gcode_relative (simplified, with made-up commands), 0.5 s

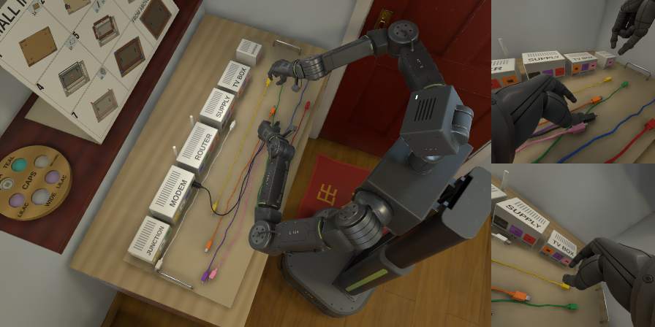R 608 -142 170, 17 2 -99, 98 12 17, 8, tips 13 25 104, 13 54 105, 6 37 63, -8 34 55, -18 33 50. L 516 -31 88, 11 -70 -71, -99 -16 0, 13, tips 13 -21 104, 13 -57 106, 5 -37 63, -8 -34 55, -18 -33 50. Base. Camera 130 630 1397, 25 -33 -91, -76 -65 3

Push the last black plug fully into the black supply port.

T1 G91 G1 X0.1 Y-0.2 Z-0.1 A0.0 B0.0 C0.0 S7.5
T2 G91 G1 X10.8 Y-35.7 Z-54.9 A0.4 B0.4 C0.0 S13.5
M100 (base) 0.1 -0.3 0.0
